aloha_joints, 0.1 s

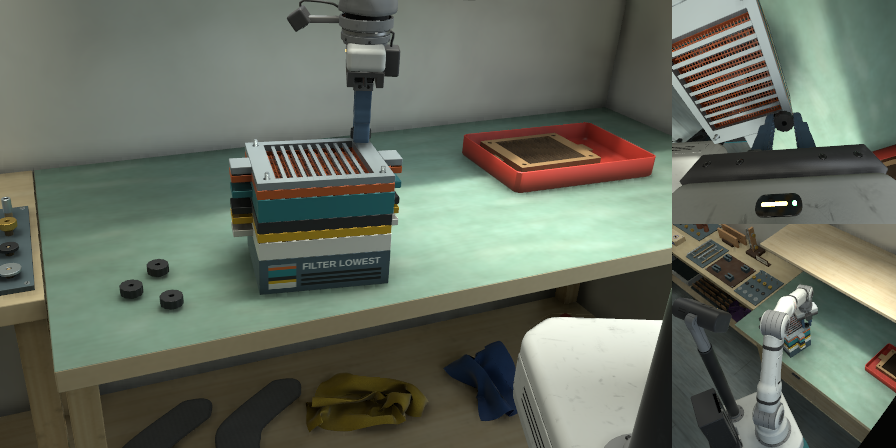R joints -48 24 98 0 59 137, 415 395 972, 0 0 -100, 100 1 0, 26. Torso joints 435. Camera -539 426 1302, 90 0 -45, 1 -100 3
[-0.838, 0.413, 1.705, 0.004, 1.023, 2.396, 0.24, 0.435]

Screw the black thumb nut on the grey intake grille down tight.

[-0.837, 0.417, 1.699, 0.010, 1.029, 2.871, 0.37, 0.435]
